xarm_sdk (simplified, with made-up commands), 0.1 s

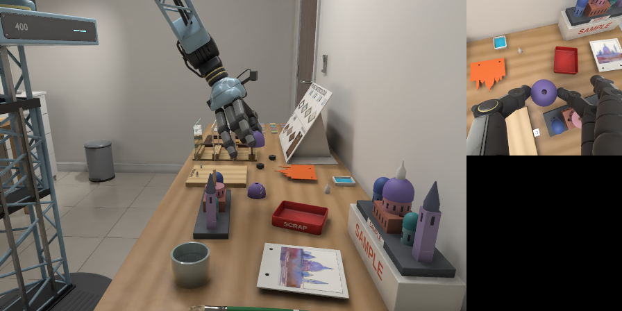R 712 126 182, 56 -6 -83, -11 -99 0, 47, tips 0 -37 175, 30 95 176, 0 34 178, -30 95 176. Base. Camera 912 -757 410, -27 92 -30, 96 28 -1
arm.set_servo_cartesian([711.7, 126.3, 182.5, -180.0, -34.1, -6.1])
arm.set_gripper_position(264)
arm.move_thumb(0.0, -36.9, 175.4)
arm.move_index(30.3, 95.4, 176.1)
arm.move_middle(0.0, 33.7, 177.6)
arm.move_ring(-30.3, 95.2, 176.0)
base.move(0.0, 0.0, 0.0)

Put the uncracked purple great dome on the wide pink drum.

arm.set_servo_cartesian([667.3, 92.1, 177.3, -180.2, -33.7, -11.0])
arm.set_gripper_position(181)
arm.move_thumb(0.0, -31.4, 174.4)
arm.move_index(30.3, 94.3, 176.7)
arm.move_middle(0.0, 26.2, 175.9)
arm.move_ring(-30.3, 94.9, 175.9)
